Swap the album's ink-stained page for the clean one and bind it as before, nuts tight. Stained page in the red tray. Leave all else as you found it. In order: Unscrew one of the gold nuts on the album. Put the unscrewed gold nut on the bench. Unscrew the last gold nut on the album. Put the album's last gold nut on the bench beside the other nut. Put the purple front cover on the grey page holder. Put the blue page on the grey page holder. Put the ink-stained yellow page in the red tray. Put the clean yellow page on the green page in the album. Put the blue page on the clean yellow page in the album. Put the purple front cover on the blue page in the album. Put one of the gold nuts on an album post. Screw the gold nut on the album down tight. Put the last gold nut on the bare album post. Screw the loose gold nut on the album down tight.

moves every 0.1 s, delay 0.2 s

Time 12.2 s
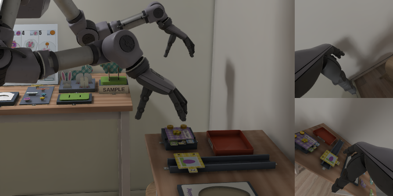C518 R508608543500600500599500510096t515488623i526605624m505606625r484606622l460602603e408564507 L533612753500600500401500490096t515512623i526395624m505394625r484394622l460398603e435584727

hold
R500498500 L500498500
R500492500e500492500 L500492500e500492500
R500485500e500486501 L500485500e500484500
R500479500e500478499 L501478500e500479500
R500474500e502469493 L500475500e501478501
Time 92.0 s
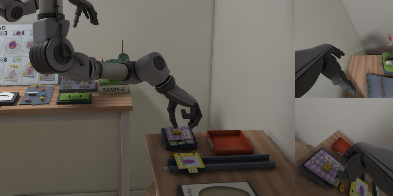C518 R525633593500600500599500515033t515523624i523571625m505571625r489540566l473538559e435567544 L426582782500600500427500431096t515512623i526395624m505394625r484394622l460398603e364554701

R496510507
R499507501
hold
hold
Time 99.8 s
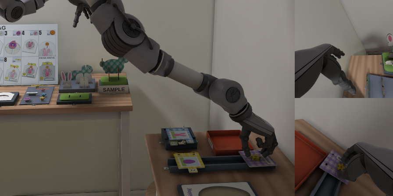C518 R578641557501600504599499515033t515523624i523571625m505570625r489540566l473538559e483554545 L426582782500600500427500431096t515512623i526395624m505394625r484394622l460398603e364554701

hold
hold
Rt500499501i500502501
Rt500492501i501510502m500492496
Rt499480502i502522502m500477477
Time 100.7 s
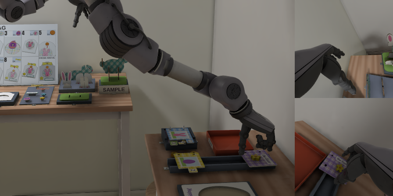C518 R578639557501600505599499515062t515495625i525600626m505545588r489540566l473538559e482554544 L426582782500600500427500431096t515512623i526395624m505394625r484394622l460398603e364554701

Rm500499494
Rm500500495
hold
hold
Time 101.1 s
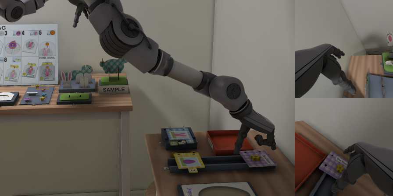C518 R578639557501600505599499515071t515488623i526605625m505543576r489540566l473538559e482554544 L426582782500600500427500431096t515512623i526395624m505394625r484394622l460398603e364554701

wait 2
R499493500
R498487501t500507501i499495501
R490484506500501500500t500511501i499491501
R479485513500503499500t500513501i499489501
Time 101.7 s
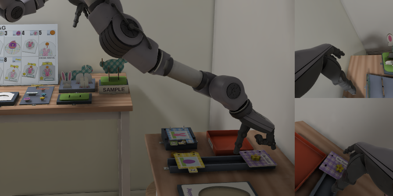C518 R578637557501600505599499515071t515488623i526604625m505543574r489540566l473538559e481554541 L426582782500600500427500431096t515512623i526395624m505394625r484394622l460398603e364554701

R466491521499504499500t500511498i499490500
R458498527499505499500t500511493i499490495
R454501530499506499500t500511488i499490490
R452501530499506499500t500510486i499490486
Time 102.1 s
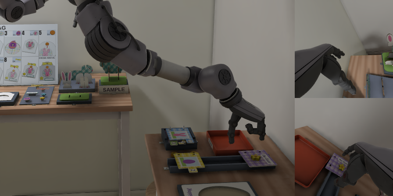C518 R568632563502600503599498510048t515504623i524591626m505543574r489540566l473538559e468557533 L426582781500600500427500431096t515512623i526395624m505394625r484394622l460398603e364554701

R453500530499506499500t500510491i499491489
R455501529499506499500t500510496i499491494
R458503528500506499500i499491498
R463505524499505499500t501503499i500496498
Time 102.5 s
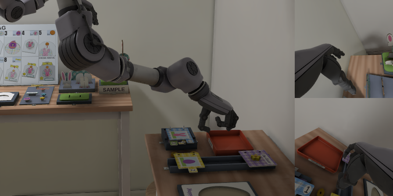C518 R548632576504600501600495501027t515518609i524577611m505543574r489540566l473538559e451563536 L426582782500600500427500431096t515512623i526395624m505394625r484394622l460398603e364554701

R474512517499503499500t500499500i500499500
R486520509500501500500t500502500i500498500
R495521503t500501499i500496499m500500499
R499516501t500499500i500499500m500501500
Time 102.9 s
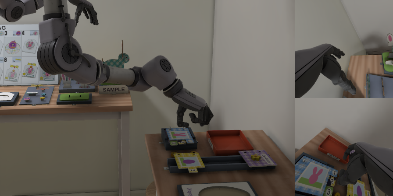C518 R534636585506600499600494495020t516522608i523571609m505543574r489540566l473538559e441567543 L426582782500600500427500431096t515512623i526395624m505394625r484394622l460398603e364554701

R500508500t500499500i500499500m500500501
R500503500t500504499i500497499m500500499r500500499l500500499
Rt500501500i500500501m500499500r500500501l500500501
Rt500502500i500499500r500500501
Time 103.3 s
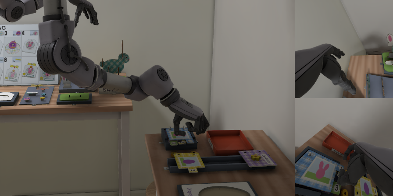C518 R533641585506600500600494495019t515522608i523568609m505544574r489540566l473538559e441568545 L426582782500600500427500431096t515512623i526395624m505394625r484394622l460398603e364554701

Rt500499501i500502501m500500501l500500501
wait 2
R500504499500501502500
R501508499500502504500
R501510499
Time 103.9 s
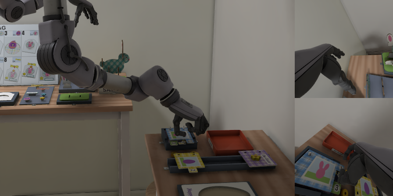C518 R533642585506600500600494494017t515524609i523568610m505543575r489540566l473537560e441568545 L426582782500600500427500431096t515512623i526395624m505394625r484394622l460398603e364554701

R500510499
R499507500
hold
hold
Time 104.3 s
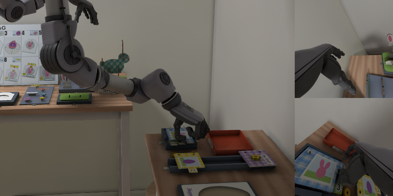C518 R533646584502600500600498493017t515524609i523569610m505543575r489540566l473537560e443568547 L426582782500600500427500431096t515512623i526395624m505394625r484394622l460398603e364554701

Rt500502500i500498500
Rt500506500i500495500
Rt500509500i499492500
Rt500509500i500495500
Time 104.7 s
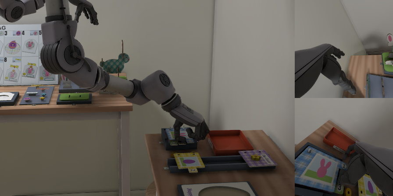C518 R533646585502600500600498493016t516525609i523568610m505543575r489540566l473537560e443568547 L426582782500600500427500431096t515512623i526395624m505394625r484394622l460398603e364554701

Ri500495500
Rt500497498i500497498m500500499r500500499l500500499
Rt501498498i500495497m500500497r500500497l500500498
Rt501499498l500500497
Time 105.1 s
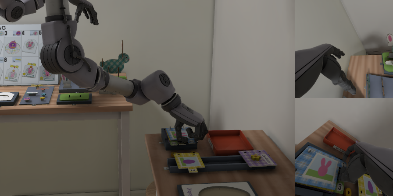C518 R533646585502600500600498493007t515531610i522563611m505543575r489540566l473537560e443568547 L426582782500600500427500431096t515512623i526395624m505394625r484394622l460398603e364554701

Rt501504499i500496499m500500497r500500497
R501499500m500500497r500500497l500500498
R501498500m500500497r500500497l500500498
R500498500m500500497r500500497l500500498
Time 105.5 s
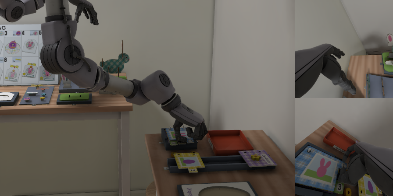C518 R533646585502600500600498493009t515528608i522561609m505543571r489540563l473538557e443568547 L426582782500600500427500431096t515512623i526395624m505394625r484394622l460398603e364554701

Rm500500497l500501498
Rm500500497r500501498l500501498
hold
hold
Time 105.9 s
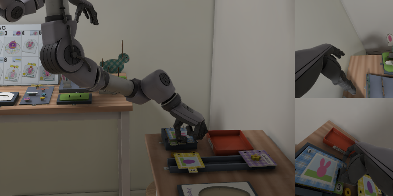C518 R533646585502600500600498493009t515528609i522561610m505544567r489540560l473538554e443568547 L426582782500600500427500431096t515512623i526395624m505394625r484394622l460398603e364554701

R500497500
R499494499500501500500
R499491499
R499490500
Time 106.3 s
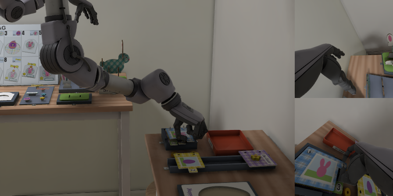C518 R533644584502600500600498492009t515528609i522561610m505544566r488541559l473538553e442568546 L426582782500600500427500431096t515512623i526395624m505394625r484394622l460398603e364554701

R500489500
R500489500
R500490500
R500492500
